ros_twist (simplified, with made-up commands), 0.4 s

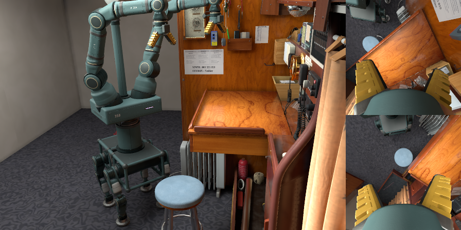R 461 57 1211, 0 0 -100, 0 100 0, 87. L 341 500 1224, 0 0 -100, 0 100 0, 87. Camera 1786 -707 1410, -80 48 -35, 53 84 -5

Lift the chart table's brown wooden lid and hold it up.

right_twist: {linear: {x: 0.010, y: 0.002, z: -0.052}, angular: {x: 0.12, y: -0.04, z: -0.11}}
right_gripper: {position: 0.087}
left_twist: {linear: {x: 0.000, y: 0.000, z: 0.000}, angular: {x: 0.00, y: 0.00, z: 0.00}}
left_gripper: {position: 0.087}
